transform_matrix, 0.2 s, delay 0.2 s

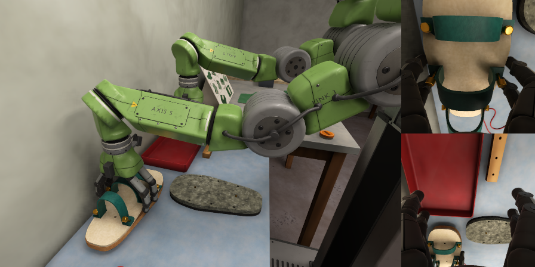R 494 -50 899, 0 0 -100, -100 -8 0, 126, tips 18 -74 146, 18 74 147, -18 74 147, -18 -75 146. L 563 227 825, 0 -3 -100, -100 0 0, 113, tips 18 62 147, 18 -67 148, -18 -61 148, -18 56 147. Base. Camera 285 569 1224, 23 -85 -47, -96 -27 2
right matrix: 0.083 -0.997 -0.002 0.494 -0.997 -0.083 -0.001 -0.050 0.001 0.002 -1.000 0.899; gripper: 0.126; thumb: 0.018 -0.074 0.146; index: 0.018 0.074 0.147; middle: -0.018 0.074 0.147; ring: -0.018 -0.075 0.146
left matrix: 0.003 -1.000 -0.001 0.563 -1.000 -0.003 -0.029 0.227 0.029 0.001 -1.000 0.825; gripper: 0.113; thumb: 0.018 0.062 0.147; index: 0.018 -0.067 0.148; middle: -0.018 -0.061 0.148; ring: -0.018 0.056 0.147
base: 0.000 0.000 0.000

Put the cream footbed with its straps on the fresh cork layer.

right matrix: 0.083 -0.997 -0.002 0.493 -0.997 -0.083 -0.001 -0.050 0.001 0.002 -1.000 0.899; middle: -0.018 0.074 0.146; ring: -0.018 -0.074 0.146
left matrix: 0.002 -1.000 -0.004 0.563 -1.000 -0.002 -0.007 0.230 0.007 0.004 -1.000 0.822; gripper: 0.099; thumb: 0.018 0.060 0.147; index: 0.018 -0.065 0.148; middle: -0.018 -0.059 0.148; ring: -0.018 0.053 0.148
